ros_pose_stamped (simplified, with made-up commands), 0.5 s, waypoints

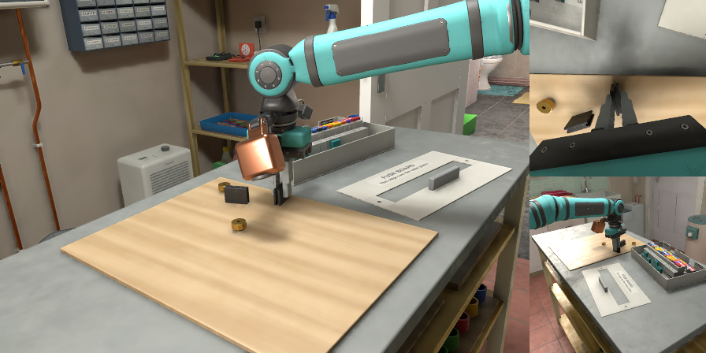R 799 331 32, 0 0 -100, -95 -31 0, 12. Base. Camera 236 954 377, 65 -67 -35, -73 -68 -6
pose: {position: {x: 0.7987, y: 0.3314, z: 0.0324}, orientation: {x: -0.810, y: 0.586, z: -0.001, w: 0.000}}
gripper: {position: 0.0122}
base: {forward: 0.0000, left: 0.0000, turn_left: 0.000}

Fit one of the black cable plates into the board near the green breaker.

pose: {position: {x: 0.8113, y: 0.3201, z: 0.1060}, orientation: {x: -0.802, y: 0.597, z: 0.000, w: -0.001}}
gripper: {position: 0.0000}
